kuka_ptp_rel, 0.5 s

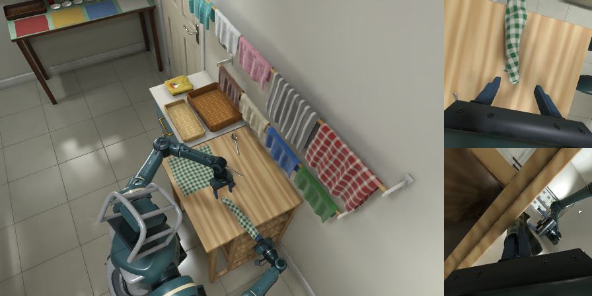R joints 43 24 -44 54 136 -78 114, 524 -61 21, -8 100 -1, -83 -6 56, 5. L joints 86 47 -84 101 96 -81 -37, 473 159 94, 1 -26 -97, -100 0 -1, 70. Torso joints 297. Base. Camera 72 -460 1510, 30 50 -81, 88 -48 3

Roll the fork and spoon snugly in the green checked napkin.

R: PTP_REL {A1 0.94, A2 0.10, A3 -2.03, A4 -1.20, A5 1.95, A6 -0.03, A7 17.04}
R: GRIP(4.8)
